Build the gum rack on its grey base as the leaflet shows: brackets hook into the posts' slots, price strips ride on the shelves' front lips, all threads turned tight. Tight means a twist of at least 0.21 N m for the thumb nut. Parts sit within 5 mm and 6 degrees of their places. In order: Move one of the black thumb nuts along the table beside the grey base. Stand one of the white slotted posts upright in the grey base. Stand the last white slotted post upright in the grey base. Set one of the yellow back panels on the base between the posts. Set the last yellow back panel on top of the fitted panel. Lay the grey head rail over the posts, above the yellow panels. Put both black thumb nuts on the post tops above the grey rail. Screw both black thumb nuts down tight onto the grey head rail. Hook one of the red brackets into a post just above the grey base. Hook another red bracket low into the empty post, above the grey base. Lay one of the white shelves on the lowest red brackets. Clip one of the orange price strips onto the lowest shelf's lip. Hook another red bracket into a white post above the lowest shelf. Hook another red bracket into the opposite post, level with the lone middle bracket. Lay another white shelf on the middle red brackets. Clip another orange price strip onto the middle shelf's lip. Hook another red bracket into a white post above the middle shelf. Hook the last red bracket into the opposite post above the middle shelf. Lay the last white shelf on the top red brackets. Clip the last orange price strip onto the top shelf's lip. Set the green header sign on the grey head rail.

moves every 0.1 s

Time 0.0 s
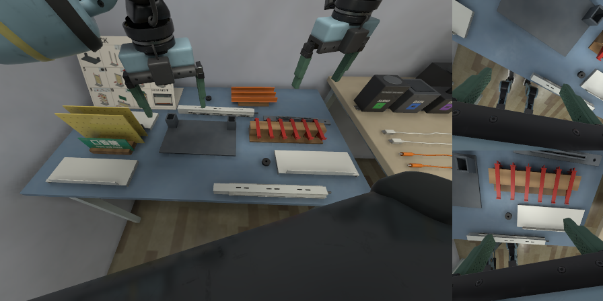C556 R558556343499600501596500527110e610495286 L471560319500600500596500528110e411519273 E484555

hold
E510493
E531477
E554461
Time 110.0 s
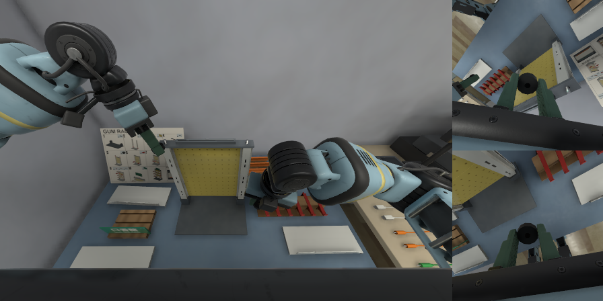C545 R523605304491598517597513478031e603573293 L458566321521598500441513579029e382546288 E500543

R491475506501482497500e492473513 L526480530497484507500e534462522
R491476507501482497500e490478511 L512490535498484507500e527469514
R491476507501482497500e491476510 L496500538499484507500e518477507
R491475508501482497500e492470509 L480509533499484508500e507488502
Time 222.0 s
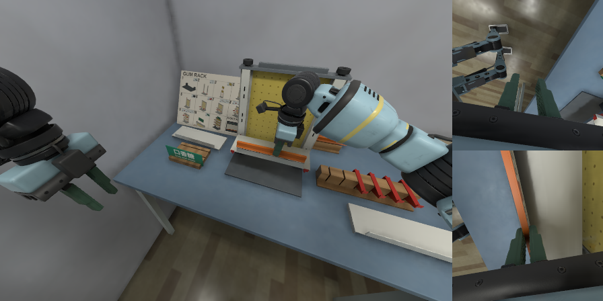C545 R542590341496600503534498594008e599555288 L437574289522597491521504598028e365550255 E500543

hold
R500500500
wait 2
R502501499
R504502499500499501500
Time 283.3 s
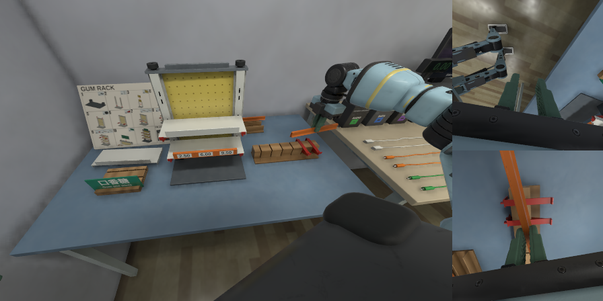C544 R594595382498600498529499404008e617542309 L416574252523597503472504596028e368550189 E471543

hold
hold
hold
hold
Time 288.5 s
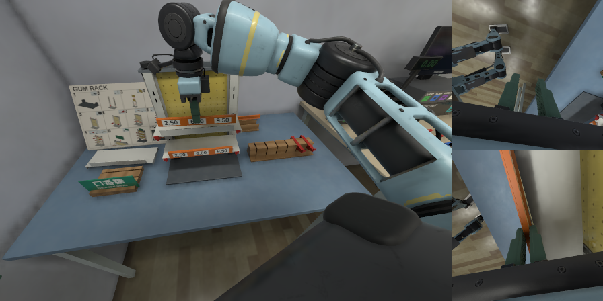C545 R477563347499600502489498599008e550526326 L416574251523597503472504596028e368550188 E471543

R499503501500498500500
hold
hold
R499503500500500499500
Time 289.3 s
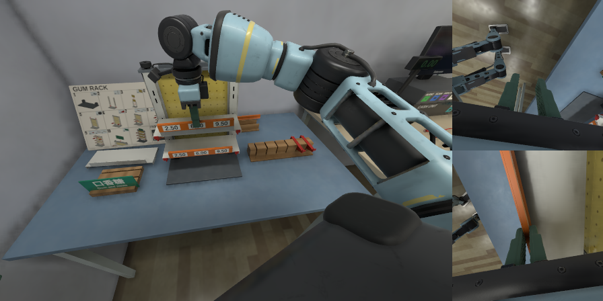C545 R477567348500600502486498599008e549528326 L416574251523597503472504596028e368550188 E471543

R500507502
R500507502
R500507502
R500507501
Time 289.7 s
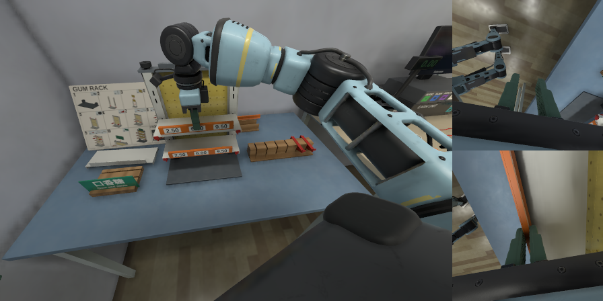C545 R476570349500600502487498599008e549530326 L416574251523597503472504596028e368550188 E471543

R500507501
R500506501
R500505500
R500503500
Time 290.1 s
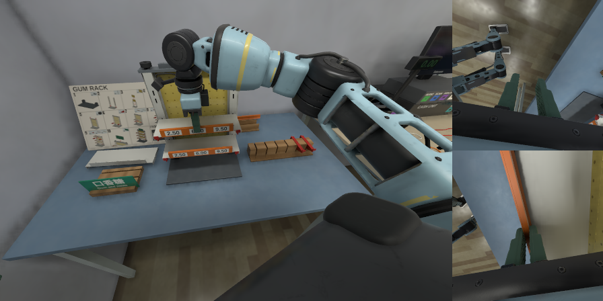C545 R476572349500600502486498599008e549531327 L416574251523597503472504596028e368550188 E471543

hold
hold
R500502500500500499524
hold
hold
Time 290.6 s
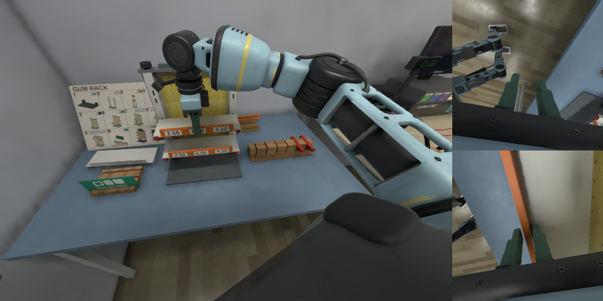C545 R476573349500600502486498599025e549531327 L416574251523597503472504596028e368550188 E471543

hold
hold
hold
R500493500
R501480500e498488498
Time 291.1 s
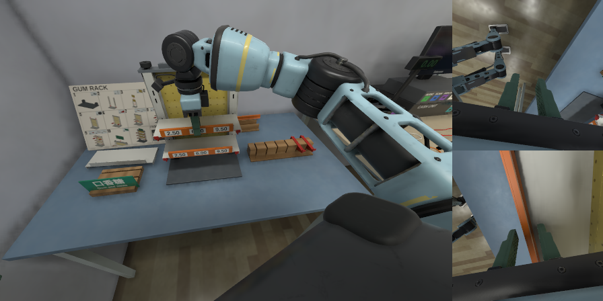C545 R476572349500600502487498599032e549531327 L416574251523597503472504596028e368550188 E471543

R507472501501497501500e505483498
R519472505504491501500
R533481509506487500500
R541488513508485500500
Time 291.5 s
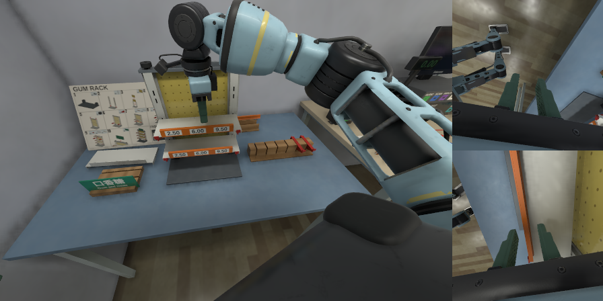C545 R484561351499600508475492597032e557525327 L416574251523597503472504596028e368550188 E471543

R546497515508483499500
R548501515508483499500e550502497
R548504515508483498500
R548506515508484497500
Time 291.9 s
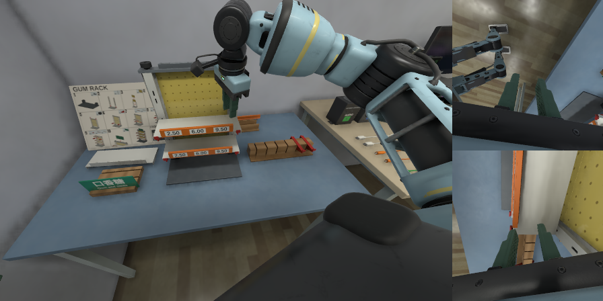C545 R505561358497598520452481586032e578527325 L416574251523597503472504596028e368550188 E471543

R547508515508484497500
R547509515508484497500
R547510515508484496500
R546510515509484495500e541510482
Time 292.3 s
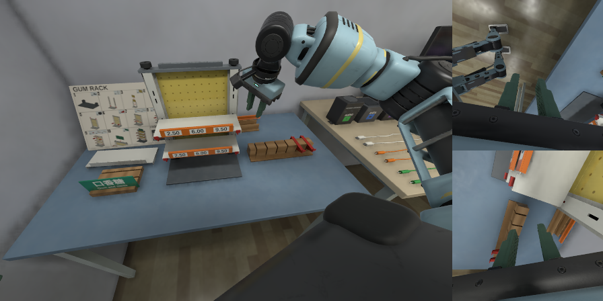C545 R523564363495595530434475571032e597532320 L416574251523597503472504596028e368550188 E471543

R545512514509484495500e542509478
R546513513509485495500
R546514514509485495500
R545516513509485494500
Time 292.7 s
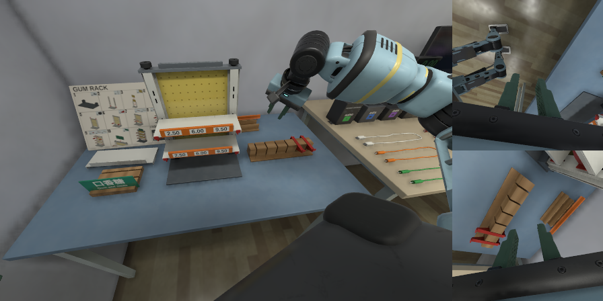C545 R545570370494590543416472547032e615537310 L416574251523597503472504596028e368550188 E471543

R544518512509485493500
R543519512509485493500
R542522511509486493500
R541525510509486492500
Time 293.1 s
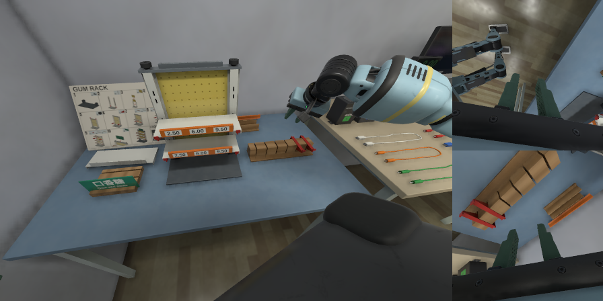C545 R564579376492584553406476523032e627543298 L416574251523597503472504596028e368550188 E471543

R539528509510486492500
R536531508510486492500
R531535506510487491500
R525538504510487491500
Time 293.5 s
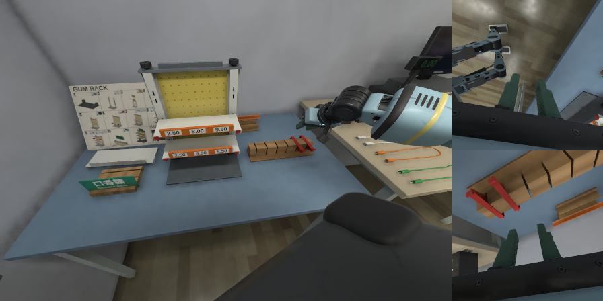C545 R578590379491578562401486503032e635545286 L416574251523597503472504596028e368550188 E471543

R517537502508489492500
R510532501507491493500
R504522501505494495500
R501510500
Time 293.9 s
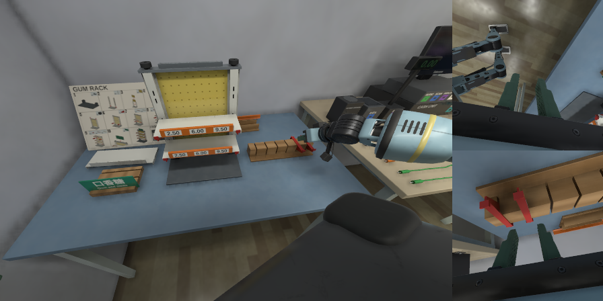C545 R585606380489571570401499486032e637546284 L416574251523597503472504596028e368550188 E471543

hold
hold
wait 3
R500499501
hold
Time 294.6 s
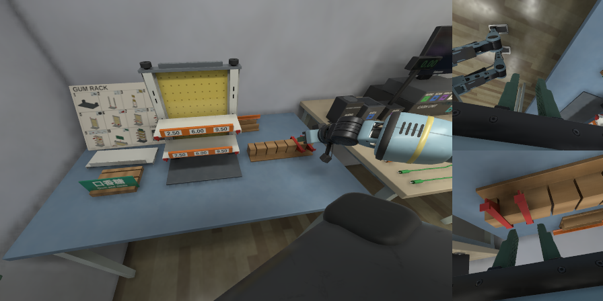C545 R585606380489570570401499486032e637546284 L416574251523597503472504596028e368550188 E471543

R499500501
hold
hold
R500507500
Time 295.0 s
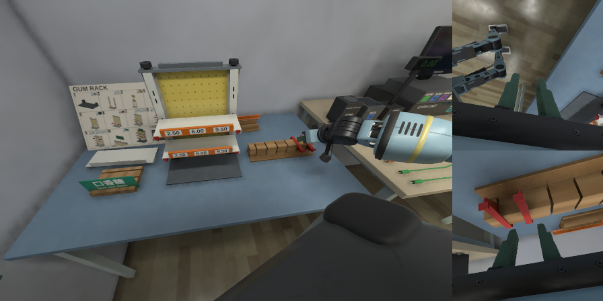C545 R585606381489570570401499486032e636546284 L416574251523597503472504596028e368550188 E471543

R499514500
R499520500
R499522500
R500518500
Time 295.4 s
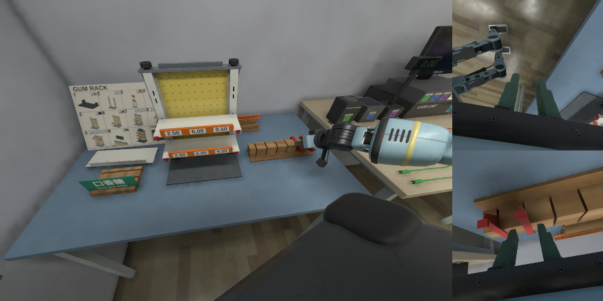C545 R584614381489570570401499486032e635547286 L416574251523597503472504596028e368550188 E471543

R500513500
R500507500
hold
hold
hold
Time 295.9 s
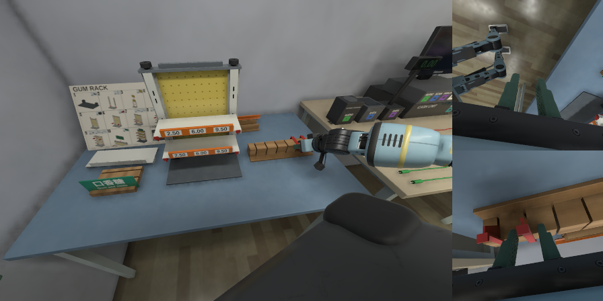C545 R584618381489570570401499486032e634547288 L416574251523597503472504596028e368550188 E471543

R500499500500500500468
hold
hold
hold
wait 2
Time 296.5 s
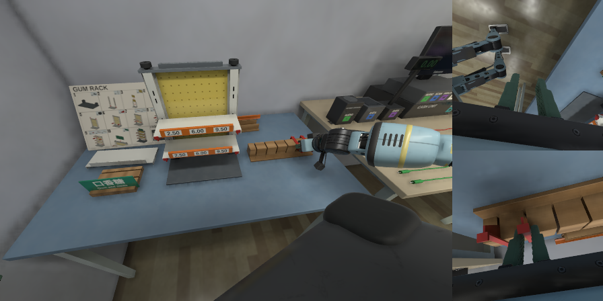C545 R584618381489570570401499486013e634547288 L416574251523597503472504596028e368550188 E471543

R500494500
R500483500
R500474500
R500471500
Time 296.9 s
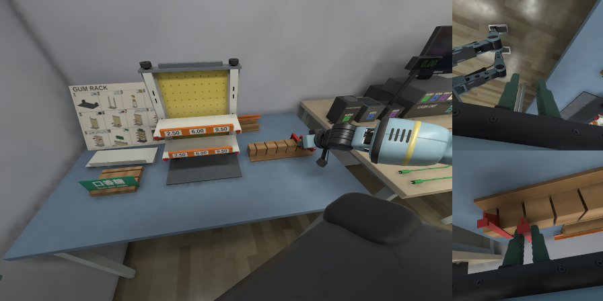C545 R584611381489570570401499486013e635546286 L416574251523597503472504596028e368550188 E471543

R495468498
R486466496
R476465492
R466466488
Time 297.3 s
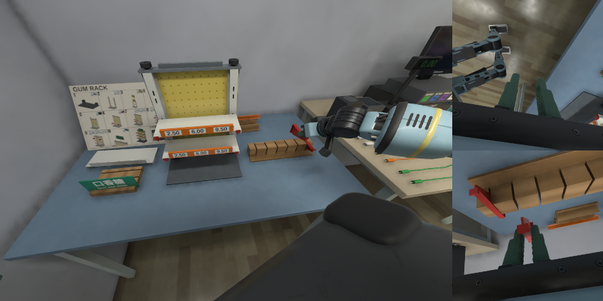C545 R578597379489571570401499486013e636545284 L416574251523597503472504596028e368550188 E471543

R459468485
R457469484500501500500
R457470484
R457470483
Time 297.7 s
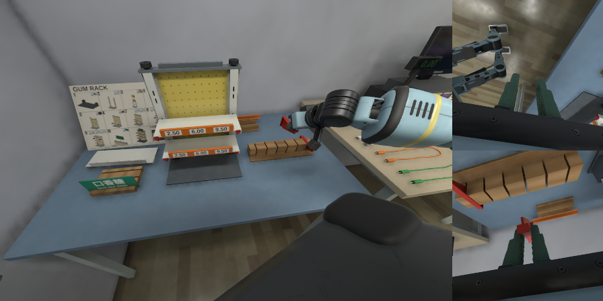C545 R561583372490571570401499487013e631545292 L416574251523597503472504596028e368550188 E471543

R457470482
R457470482e475493531
R457471482e472490531
R457470482500501500500e467488532
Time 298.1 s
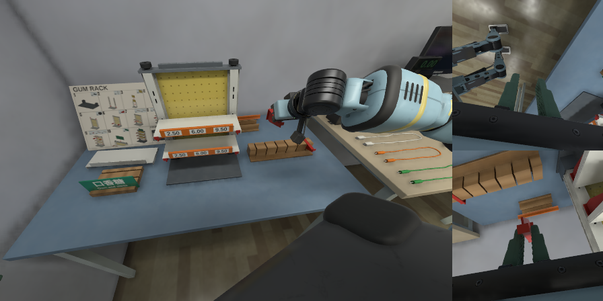C545 R542570364490571570401499487013e621542305 L416574251523597503472504596028e368550188 E471543

R457471482e462487532
R456470483e458484529
R456471485e455483527
R456472488501500500500e453481523
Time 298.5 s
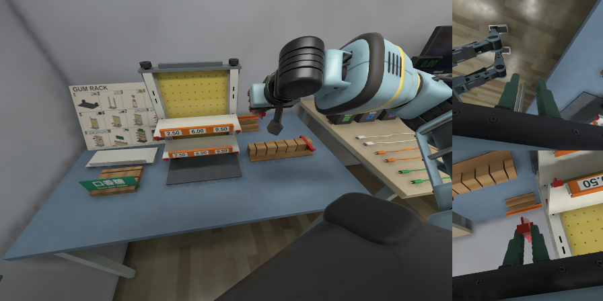C545 R523557356491571570401499488013e603536318 L416574251523597503472504596028e368550188 E471543

R461478495
R470486504
R482493509
R492497506
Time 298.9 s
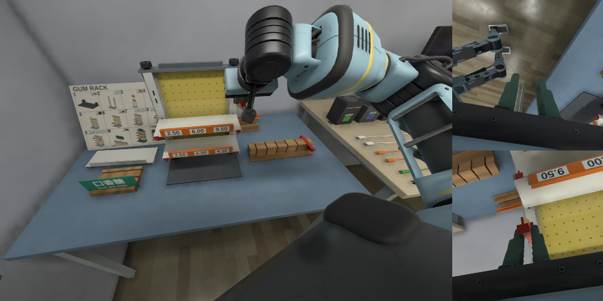C545 R510550356491571570401499488013e589531323 L416574251523597503472504596028e368550188 E471543

R498499502
hold
hold
R500500503
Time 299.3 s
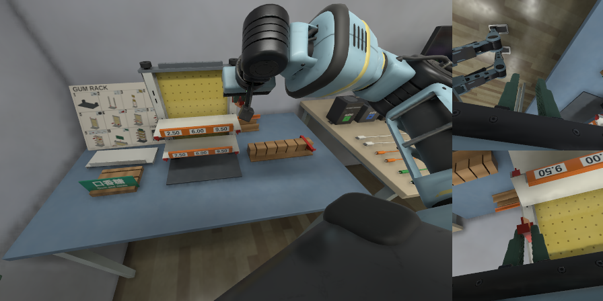C545 R509550357490570570401499487013e589531323 L416574251523597503472504596028e368550188 E471543

R500500505
R500500507
R499499507
R499499505
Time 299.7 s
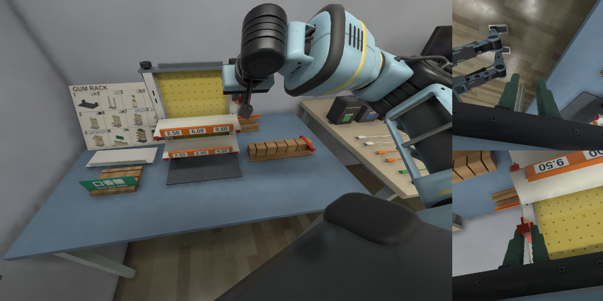C545 R509550360491571570401499488013e589531323 L416574251523597503472504596028e368550188 E471543

R498500503
hold
R498500502
hold
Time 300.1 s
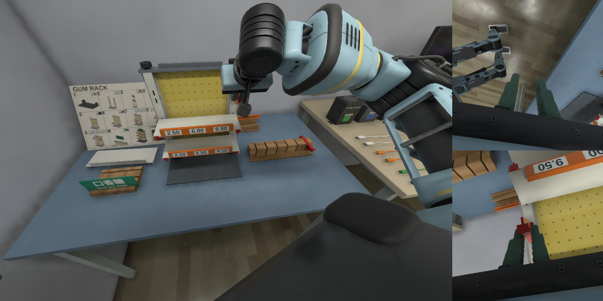C545 R508550360491571570401499488013e588531324 L416574251523597503472504596028e368550188 E471543

hold
R500500502
hold
R501500501
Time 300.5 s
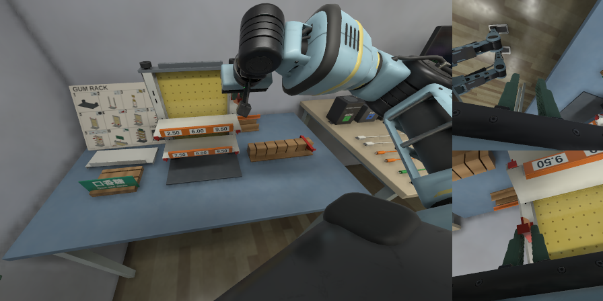C545 R508550361490570570401499487013e588531324 L416574251523597503472504596028e368550188 E471543

hold
hold
hold
R499500502
R499500504
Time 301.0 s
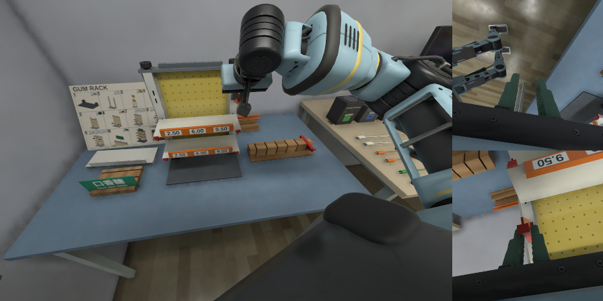C545 R508550362490570570401499487013e588531324 L416574251523597503472504596028e368550188 E471543

R500502503
R500505502
R500506501501500500500
R500505500
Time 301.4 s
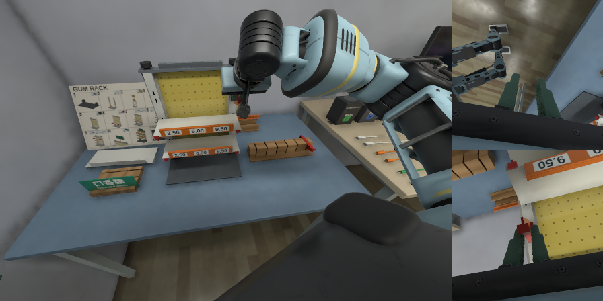C545 R508551362490570571401499487013e588532324 L416574251523597503472504596028e368550188 E471543

R500503499
R500501498
hold
hold
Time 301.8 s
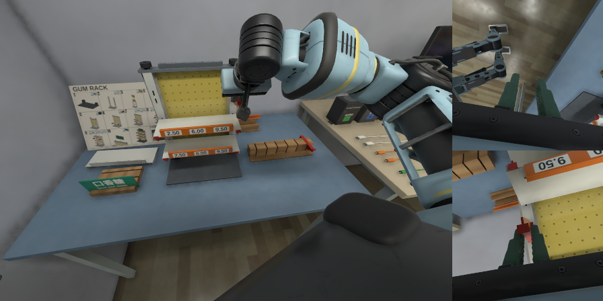C545 R508552361490569571401499488013e588532324 L416574251523597503472504596028e368550188 E471543

hold
R500501499499500500519
hold
R500500500
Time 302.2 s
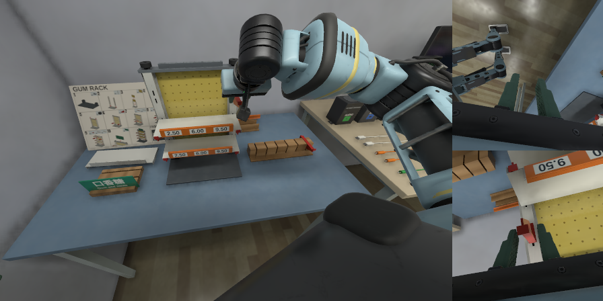C545 R508552361490570571401499488032e588532324 L416574251523597503472504596028e368550188 E471543

hold
R500499500
R501490496
R502478492501500500500
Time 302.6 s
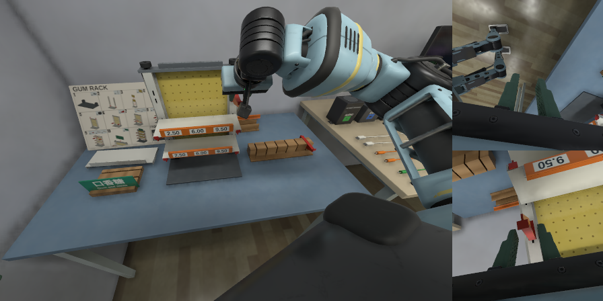C545 R509549360490570571401499488032e588532324 L416574251523597503472504596028e368550188 E471543

R511475493
R524478497
R537492505e534500486
R545506512
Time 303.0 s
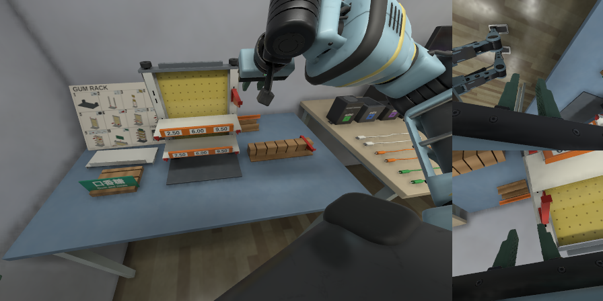C545 R521543360490569571401499487032e596529320 L416574251523597503472504596028e368550188 E471543

R547517515
R545522517
R542526517
R542528517500499499500
